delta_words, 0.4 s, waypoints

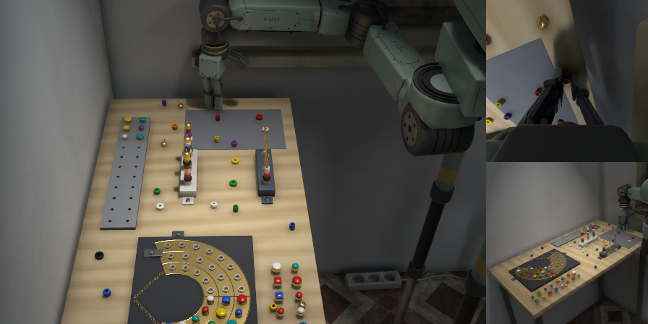R -55 910 1304, 0 100 0, 30 0 95, 12. Camera 1731, 1 65 76, 100 -2 0

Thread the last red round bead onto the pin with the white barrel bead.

R right 15 up 31 near 32 ccw 2 close 12
